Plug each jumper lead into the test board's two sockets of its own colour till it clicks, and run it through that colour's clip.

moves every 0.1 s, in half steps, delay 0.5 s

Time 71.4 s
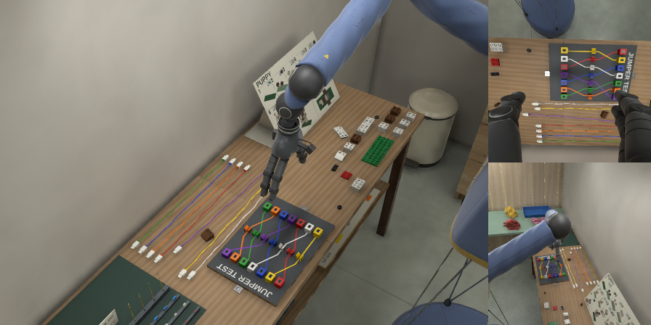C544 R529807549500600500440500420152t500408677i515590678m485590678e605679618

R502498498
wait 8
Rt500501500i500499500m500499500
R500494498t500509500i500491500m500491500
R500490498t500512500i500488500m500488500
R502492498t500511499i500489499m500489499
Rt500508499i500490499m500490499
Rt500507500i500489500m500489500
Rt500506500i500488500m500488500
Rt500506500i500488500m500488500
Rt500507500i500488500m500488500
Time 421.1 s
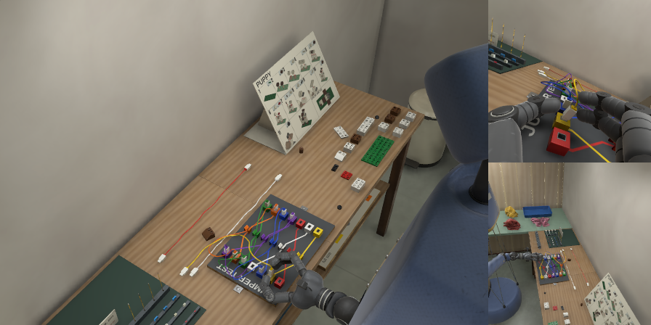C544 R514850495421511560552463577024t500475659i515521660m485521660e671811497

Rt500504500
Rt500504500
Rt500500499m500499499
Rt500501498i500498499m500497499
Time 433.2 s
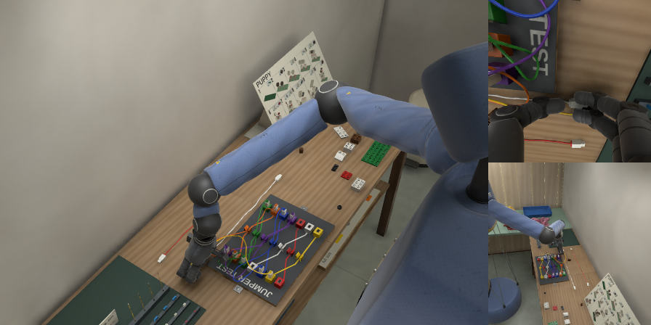C544 R461864506482598511447500415012t500481659i515516659m485516658e561743554

R507498490496500494500t500500501m500504505
R508500482496500489500i500503502m500504504
R505502474494500489500m500504504
R506504466494500489500t500500499m500504503
R505504463496500489500t500498499i500503500m500506503
R506506468497500492500t500495499i500506500m500509502
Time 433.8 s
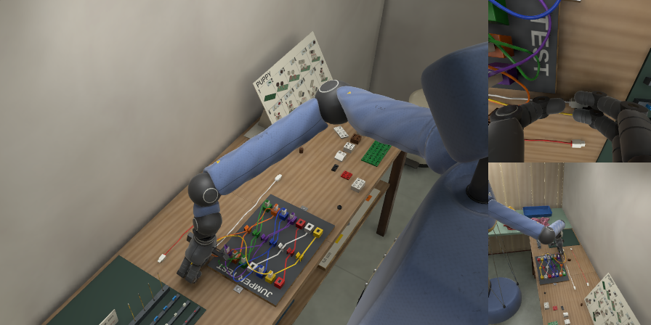C544 R461864505483598509447499415013t500481659i515517661m485516660e561742554

R503506473496500494500t500495500
R503496484i500505500m500509502
R502484490m500508502e493488501
R501470494t500500501
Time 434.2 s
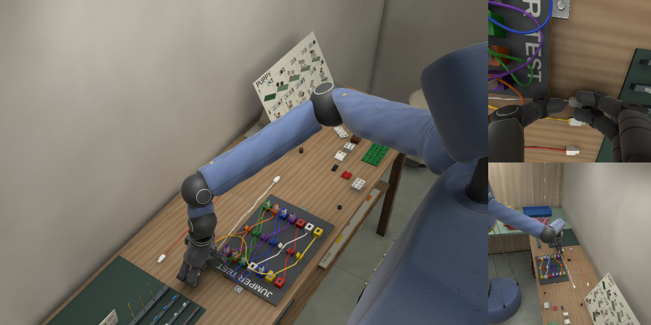C544 R462863500490599506447500415015t500481658i515519661m485517661e556743551

R499460497t500501500i500498499m500499499
R502470496i500497499m500495498
Rt500501500
Ri500498500
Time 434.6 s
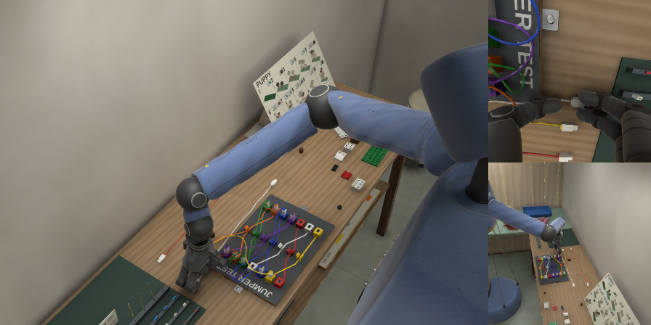C544 R463863496493600504447500415026t500476658i515524661m485525662e554742550

Rm500498499
hold
hold
R497496501501484498500
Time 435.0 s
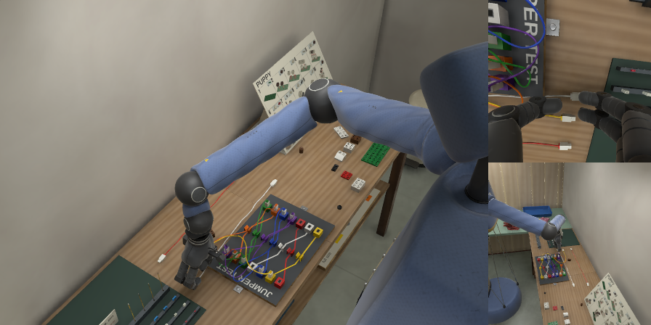C544 R463857496493600504447500415023t500477658i515522660m485523661e553739551

R493496506501462498500t500502499i500498499m500498499
R489496510502440496500t500499500i500499500m500499500
R488496512502424496500t500502499i500498499m500498499
R485496513502416496500t500504498i500496499m500496499e482466501
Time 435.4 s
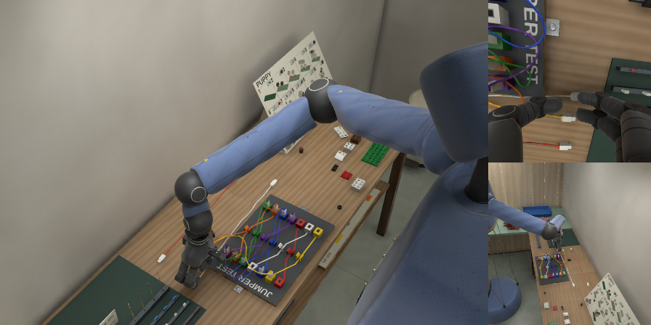C544 R463857496493600504447500415022t500477659i515521660m485521660e553739551

R483496514502412496500t500501500i500500501m500500501e478460499
R485496513502408496500i500501501m500501501e480460500
R485496515501408498500e479466497
R485496515501410498500i500501500e482468496
